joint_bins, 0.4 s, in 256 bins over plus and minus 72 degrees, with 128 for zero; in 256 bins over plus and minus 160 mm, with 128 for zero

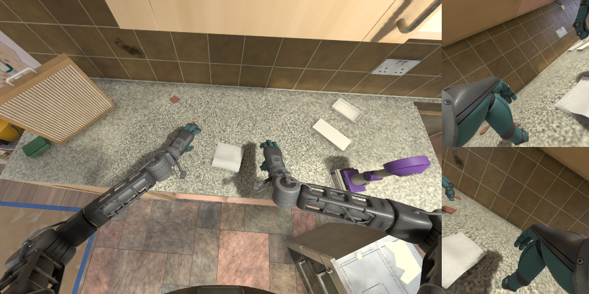R joints 38 58 -85 128 -12 -69 96, 435 -171 1023, 29 5 -95, 95 -6 29, 70, tips 15 4 125, 21 89 125, 4 89 125, -13 90 121. L joints 12 43 -49 104 -16 -21 59, 528 117 992, 46 -25 -85, -76 39 -52, 70, tips 15 -4 124, 21 -89 126, 4 -89 125, -12 -90 122. Torso joints 719. Head 0 69. Camera 216 0 1697, 36 0 -93, 0 -100 0

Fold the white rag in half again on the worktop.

done
